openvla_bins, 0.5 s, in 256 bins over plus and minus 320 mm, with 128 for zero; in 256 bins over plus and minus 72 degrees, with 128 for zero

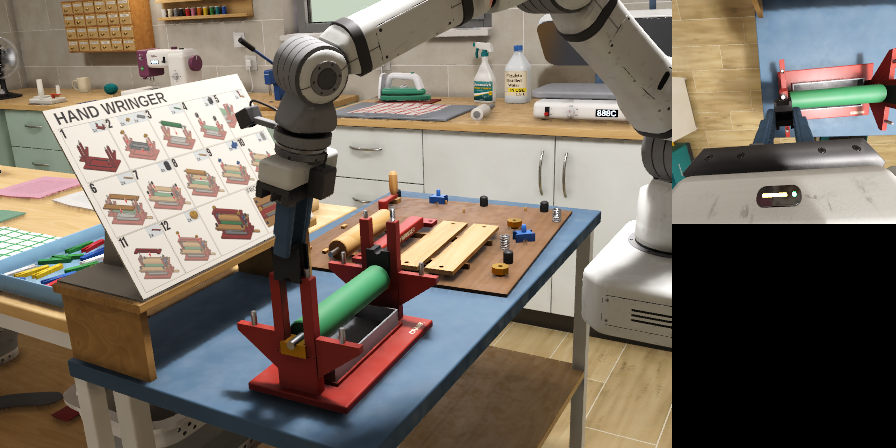R -59 24 937, -13 90 41, 50 -29 81, 24. Base. Camera 528, -6 -95 -30

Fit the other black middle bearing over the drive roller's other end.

129 141 132 128 128 128 1 128 128 128
